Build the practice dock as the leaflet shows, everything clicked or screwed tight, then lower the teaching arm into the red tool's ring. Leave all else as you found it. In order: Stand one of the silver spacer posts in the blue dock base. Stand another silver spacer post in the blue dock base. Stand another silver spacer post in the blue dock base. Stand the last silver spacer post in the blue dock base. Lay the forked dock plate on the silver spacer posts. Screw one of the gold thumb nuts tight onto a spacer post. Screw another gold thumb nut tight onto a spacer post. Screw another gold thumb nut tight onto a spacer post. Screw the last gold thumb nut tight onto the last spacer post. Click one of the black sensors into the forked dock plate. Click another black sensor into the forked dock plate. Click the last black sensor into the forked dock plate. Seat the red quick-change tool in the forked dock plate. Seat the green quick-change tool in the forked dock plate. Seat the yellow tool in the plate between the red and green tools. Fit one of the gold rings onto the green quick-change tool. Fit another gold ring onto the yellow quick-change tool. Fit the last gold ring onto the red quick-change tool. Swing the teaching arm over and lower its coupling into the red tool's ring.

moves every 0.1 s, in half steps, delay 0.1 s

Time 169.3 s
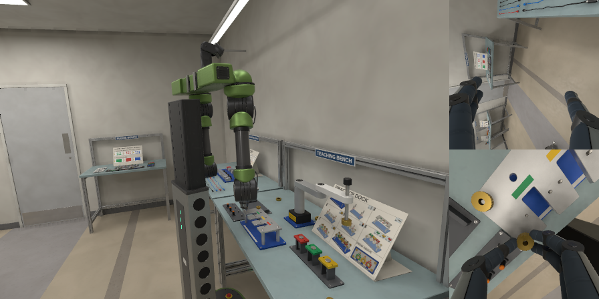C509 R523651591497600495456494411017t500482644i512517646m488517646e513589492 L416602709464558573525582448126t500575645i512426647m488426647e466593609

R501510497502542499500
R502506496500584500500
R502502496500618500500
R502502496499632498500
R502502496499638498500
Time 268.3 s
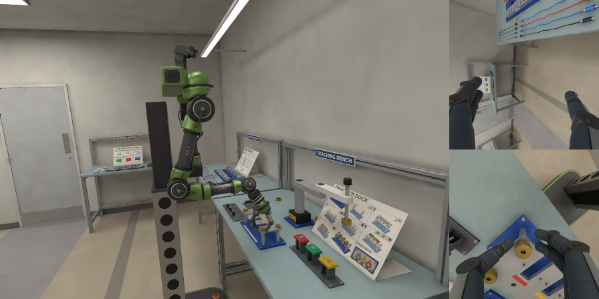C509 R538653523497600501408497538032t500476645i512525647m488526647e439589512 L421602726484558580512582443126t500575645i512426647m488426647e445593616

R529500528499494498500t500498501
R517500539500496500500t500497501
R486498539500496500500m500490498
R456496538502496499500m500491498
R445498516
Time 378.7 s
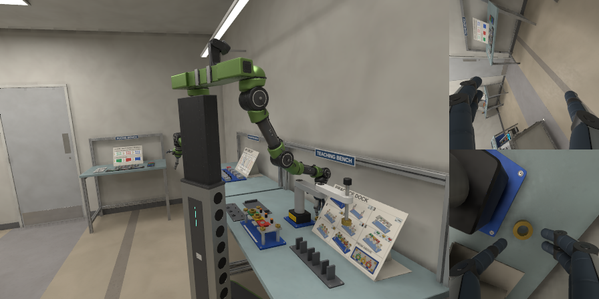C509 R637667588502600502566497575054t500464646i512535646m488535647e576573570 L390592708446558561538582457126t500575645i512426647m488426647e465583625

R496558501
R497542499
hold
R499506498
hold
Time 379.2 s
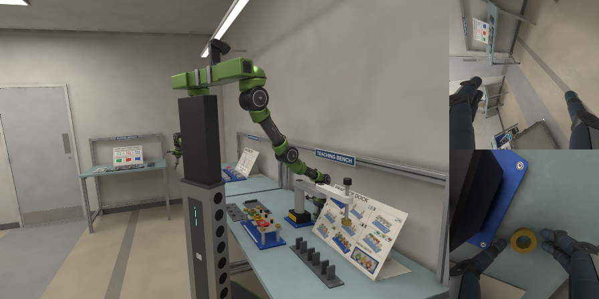C509 R636675589501600502566497575054t500464646i512535646m488535647e582568573 L390592708445558561538582457126t500575645i512426647m488426647e465583625

hold
hold
hold
R499498498501498497500t500504500i500496500m500495500
Rt500512500i500488500m500488500
Rt500512500m500488500
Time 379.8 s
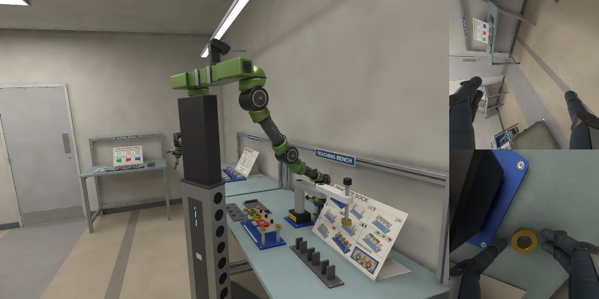C509 R636675589502600503566497575050t500466646i512533646m488533647e581569572 L390592708445558561538582457126t500575645i512426647m488426647e465583625

Rt500505500i500496501m500496500
Rt500510497i500493498m500492498
Rt500522491i500483494m500483494
Rt500533484i500474490m500473490
Ri500474490m500473489
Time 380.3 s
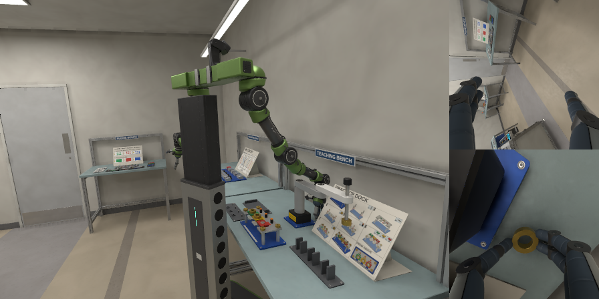C509 R636675589503600503566496575033t500475645i512526646m488525647e581569572 L390592708446558561538582457126t500575645i512426647m488426647e465583625

Rt500532485i500472490m500472489
R497496499t500531485i500472489
R497486499t500529487i500474490m500474490
R497474499t500523491i500478493m500479493
R499464498t500522492i500479494m500480494
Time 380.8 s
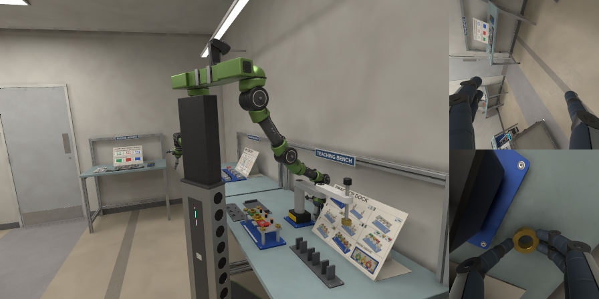C509 R636674589503600503566496575032t500476644i512526646m488525646e579570571 L390592708446558561538582457126t500575645i512426647m488426647e465583625

R499462498
R499472498i500479493
hold
hold
hold
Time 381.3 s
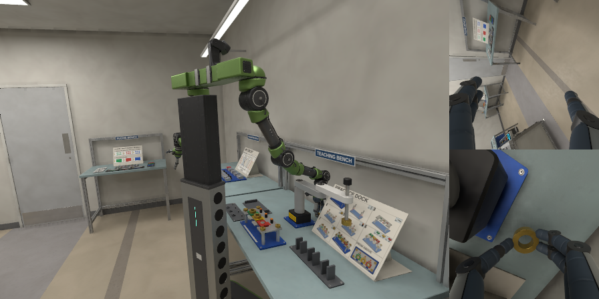C509 R636669589503600503566496575033t500476644i512526646m488525646e576573570 L390592708446558561538582457126t500575645i512426647m488426647e465583625

hold
R492466513
R486434529502498496500
R483416560508494487500
R481420588512490479500t500523491i500478492m500478493
R468432609517484476500t500527489i500475491m500476491
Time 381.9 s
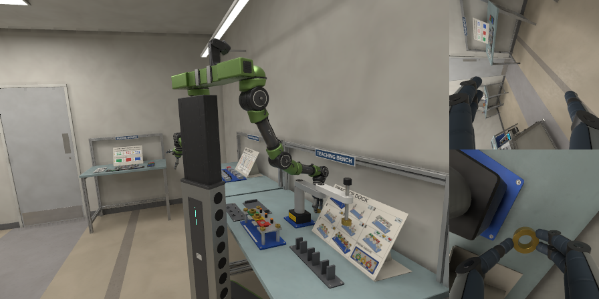C509 R635660594506600505564492576033t500476644i512526646m488525646e567576569 L390592708445558561538582457126t500575645i512426647m488426647e465583625

R452444618517480476500t500530487i500473490m500473490
R427456613518474480500t500531486i500472489m500472489
R408466602516470484500
R386476578512464489500
R370484555509458492500
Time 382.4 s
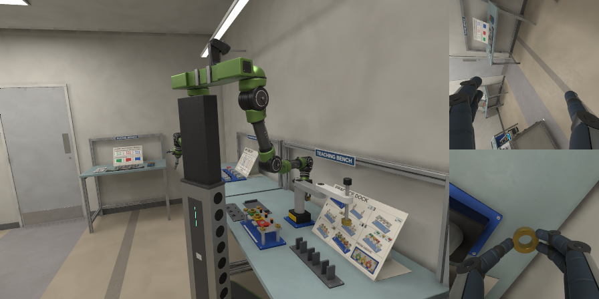C509 R624650617519597517549475584032t500476644i512526646m488525646e553581568 L390592708445558561538582457126t500575645i512426647m488426647e465583625

R361492520504454495500
R358496491501452497500
R362500461497452499500
R369500440496454501500
R377498419493458500500
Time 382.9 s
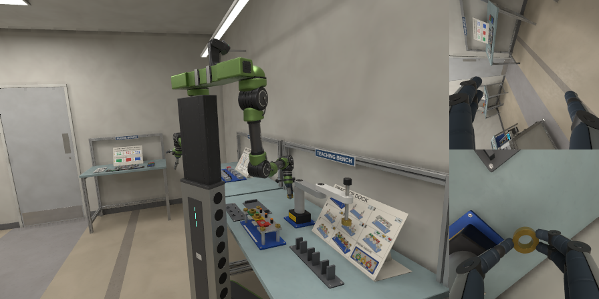C509 R596648619515596524520473594032t500476644i512526646m488525646e535584553 L389592708446558561538582457126t500575645i512426647m488426647e465583625

R385496407492462503500
R393492397491468504500
R400490389489472505500
R408486384489476505500t500528488i500473490m500474491
R413482380489478505500t500523492i500478492m500479493
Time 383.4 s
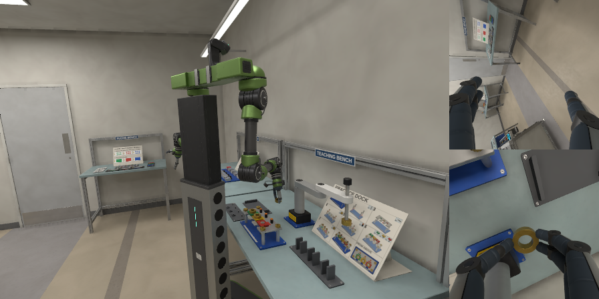C509 R574647600508597521497479598032t500476644i512526646m488525646e521580531 L389592708446558561538582457126t500575645i512426647m488426647e465583624

R417480380487482506500t500521493i500479493m500480494
R421478377487484506500m500480493
R424476375486488507500t500522492
R427474373487492509500
R432472372485496510500
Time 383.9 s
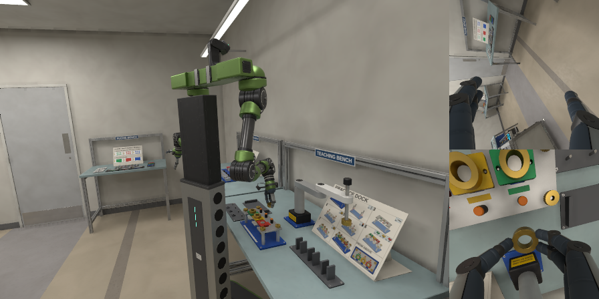C509 R557643576502599513486487598033t500475645i512525646m488525646e511570510 L389592708446558561538582457126t500575645i512426647m488426647e465583624

R433472371487498509500
R436476372489498505500
R443486374
R455506395
R466528422498500501500
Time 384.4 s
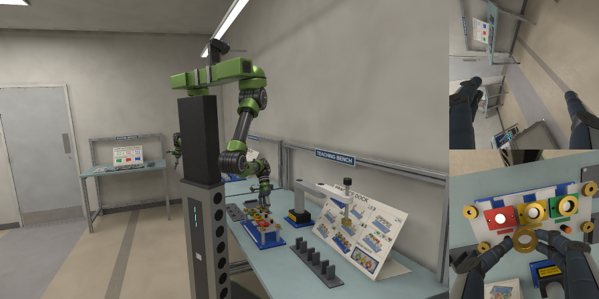C509 R544639550498600506485493599032t500475645i512525646m488524646e494554497 L389592708446558561538582457126t500575645i512426647m488426647e465583625

R478546454
R489554476t500526490i500477491m500479493
R499542491t500529488i500474490m500477492
R502526496t500532485i500472488m500474490
Rt500529487i500474490m500476491
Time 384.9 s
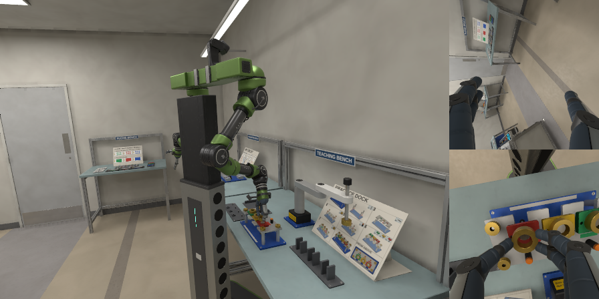C509 R540647542497600506485494599032t500475645i512525646m488524646e482552505 L389592708446558561538582457126t500575645i512426647m488426647e465583625

Rt500524491i500478492m500481494
Rt500522492i500479493m500482494
hold
R501502502
R504506502497500502500
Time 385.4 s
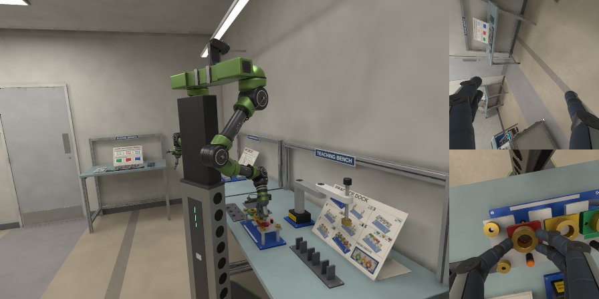C509 R540648542497600506485494599032t500475645i512525646m488524646e482552505 L389592708446558561538582457126t500575645i512426647m488426647e465583625

R505506504
hold
hold
hold
hold
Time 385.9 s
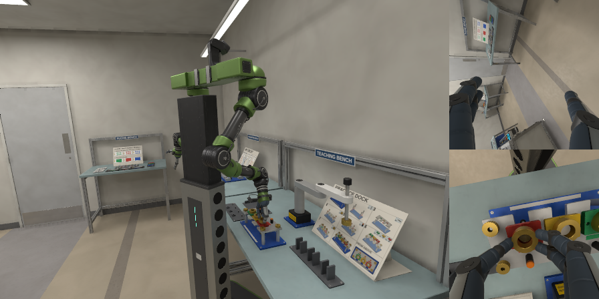C509 R541649543496600504485495599032t500475645i512525646m488524646e484554505 L389592708446558561538582457126t500575645i512426647m488426647e465583625

hold
R501500502
R502502503
hold
hold
hold
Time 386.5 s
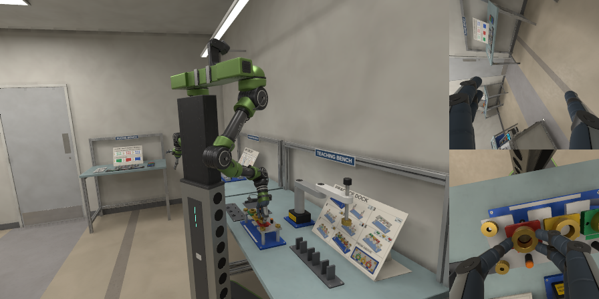C509 R541649543496600504485495599032t500475645i512525646m488524646e486554504 L389592708446558561538582457126t500575645i512426647m488426647e465583625

hold
R499502498
hold
R501502497
R502502499
R502506499
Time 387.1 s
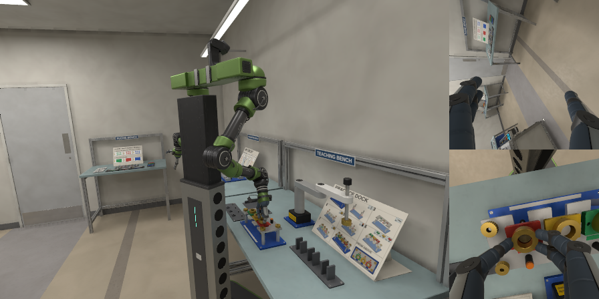C509 R541649543496600504485495599032t500475645i512525646m488524646e485554505 L389592708446558561538582457126t500575645i512426647m488426647e465583625

R500508500
R500508500
hold
hold
hold
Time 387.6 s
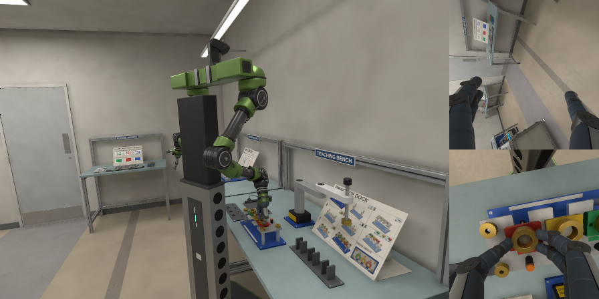C509 R541650543496600504485495599032t500475645i512525646m488524646e485554505 L389592708446558561538582457126t500575645i512426647m488426647e465583625

R502506499
R502512499
R502518499t500524491i500477492m500481494
R500522500t500527489i500475490m500479492
Rt500530487i500473489m500476491
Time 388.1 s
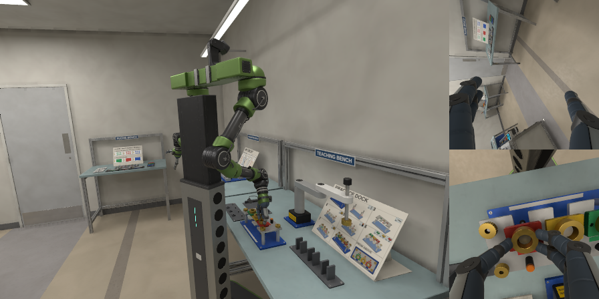C509 R541651543497600504485495599032t500475645i512525646m488524646e485555506 L389592708446558561538582457126t500575645i512426647m488426647e465583624

R502518499500500500500t500532484i500474490m500475490
R502508499i500474491m500475491
R502496499
R500492500
R500490500
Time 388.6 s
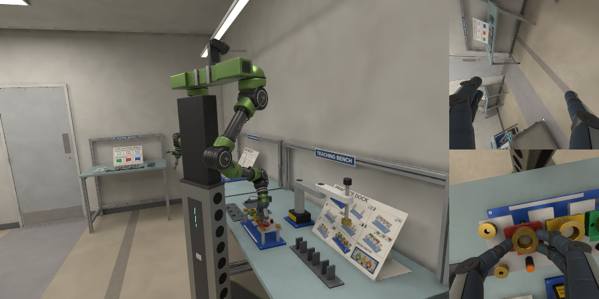C509 R541651543497600504485495599032t500476644i512526646m488524646e485554504 L389592708446558561538582457126t500575645i512426647m488426647e465583625

R500490500t500529487i500475491m500476491
Rt500524491i500479494m500480494
Rt500522492i500480494m500481494
hold
hold
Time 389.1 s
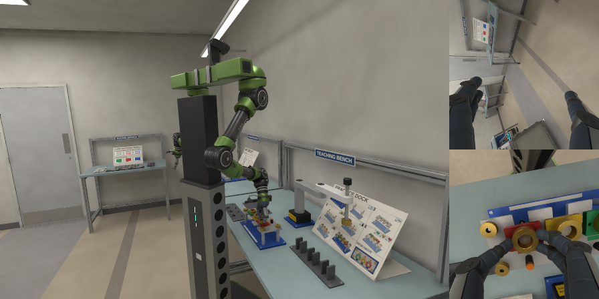C509 R541650543497600504485495599032t500476644i512526646m488524646e486554503 L389592708446558561538582457126t500575645i512426647m488426647e465583625

R502504499
R502508499
hold
hold
R500502500
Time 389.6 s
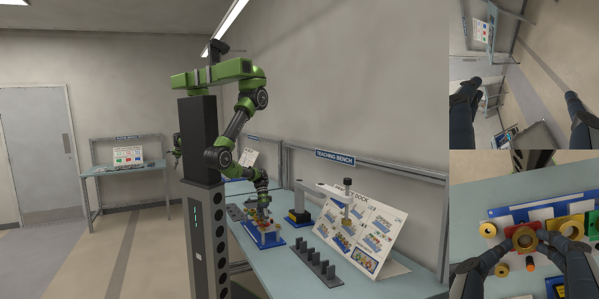C509 R541651543497600504485495599032t500476644i512526646m488524646e485554505 L389592708446558561538582457126t500575645i512426647m488426647e465583625

hold
hold
hold
Rt500512497i500490498m500490498
Rt500501500i500499500m500499500
Rt500499500i500502500m500501500
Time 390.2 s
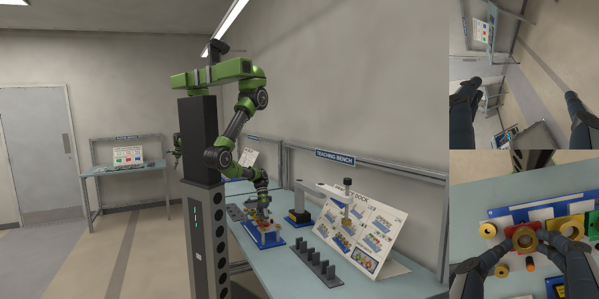C509 R541651543497600504485495599033t500475644i512526646m488524646e486554504 L389592708446558561538582457126t500575645i512426647m488426647e465583625

Rt500498500i500503500m500503500
Rt500497500i500504500m500504500
Rt500494500i500506500m500508500
Rt500493500
R500500500t500495501i500503500
Rt500497501
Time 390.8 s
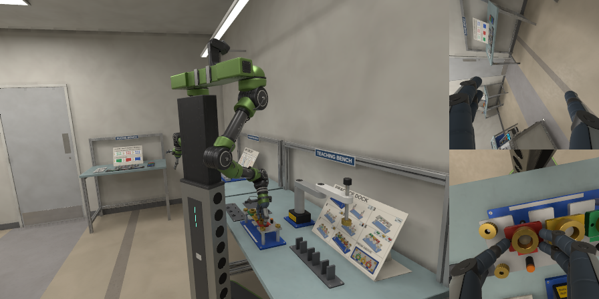C509 R541651543497600504485495599048t500467645i512533646m488533646e486554504 L389592708446558561538582457126t500575645i512426647m488426647e465583625

hold
hold
hold
R500486500
R501466502
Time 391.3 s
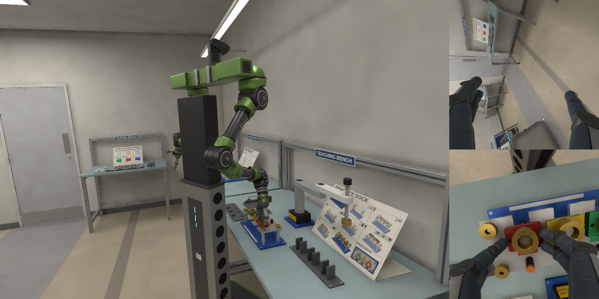C509 R541651543497600504485495599051t500465645i512533646m488534646e486554504 L389592708446558561538582457126t500575645i512426647m488426647e465583625

R503448501499500498500
R508444502495498496500
R508450502492498496500
R503462501492500496500
R497474499493502497500
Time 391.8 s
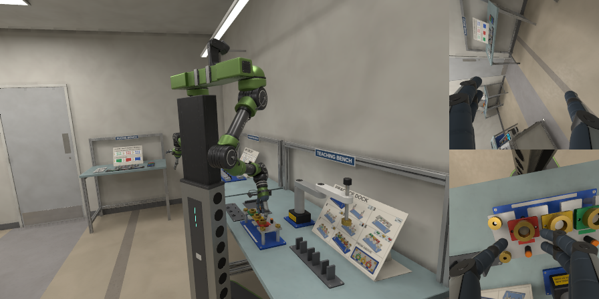C509 R541641543499600501484499599051t500465645i512533646m488534646e495552494 L389592708446558561538582457126t500575645i512426647m488426647e465583625

hold
hold
hold
hold
hold
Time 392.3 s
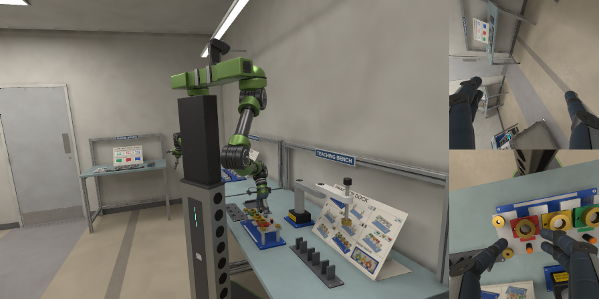C509 R541639543500600499485500599051t500465645i512533646m488534646e504552488 L389592708446558561538582457126t500575645i512426647m488426647e465583625

hold
B497497496
B493491489
B487483480
B481476472
